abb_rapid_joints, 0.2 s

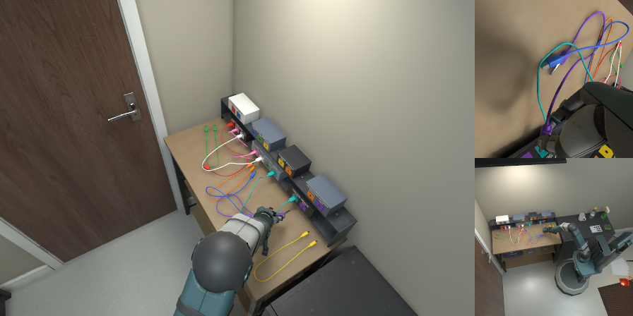R joints 57 41 109 -19 -96, 374 -547 87, -15 -87 -47, 88 10 -46, 1, tips 16 35 124, 19 58 125, 6 45 63. Torso joints 619. Base. Camera 61 -142 977, 54 -35 -76, -52 -85 3
MoveAbsJ [56.9,40.5,109.1,-18.8,-96.4], vmax, fine, tool0;
g_MoveTo 1.3;
Set_thumb [16.4,35.4,123.9];
Set_index [19.5,58.3,125.1];
Set_middle [6.4,45.1,62.6];
Set_torso [619.1];
Set_base [0.0,0.0,0.0];

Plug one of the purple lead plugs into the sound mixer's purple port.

MoveAbsJ [58.5,44.9,103.8,-17.3,-96.8], vmax, fine, tool0;
g_MoveTo 0.2;
Set_thumb [20.9,55.1,116.8];
Set_index [19.7,39.4,117.1];
